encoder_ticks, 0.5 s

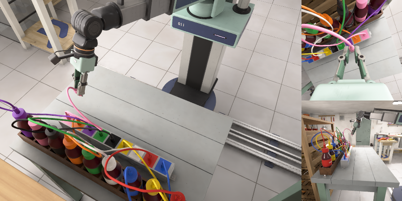R joints 15 100 101 101 3 -74 7, 779 -183 1051, 44 -7 -90, -35 -93 -10, 15. Torso joints 649. Base. Camera 1108 287 1666, -52 -29 -80, -48 88 -1
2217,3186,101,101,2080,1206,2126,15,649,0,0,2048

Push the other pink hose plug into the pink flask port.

2257,3138,135,135,2106,1456,1971,0,649,0,0,2048
